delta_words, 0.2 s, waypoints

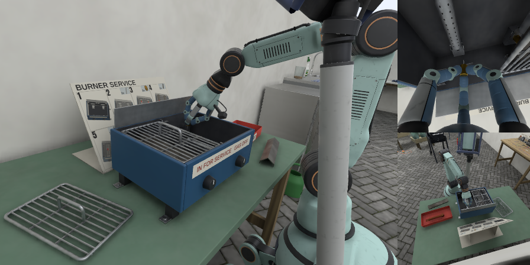R -8 249 756, -46 86 24, -88 -40 -27, 11, tips 0 -13 146, 11 7 146, -12 7 146. Base. Camera 1173, 3 36 93, 100 -10 0

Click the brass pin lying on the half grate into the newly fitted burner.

R left 4 down 14 away 10 tipaway 7 ccw 5 tipright 4 close 11t500518490i476487482m525486483
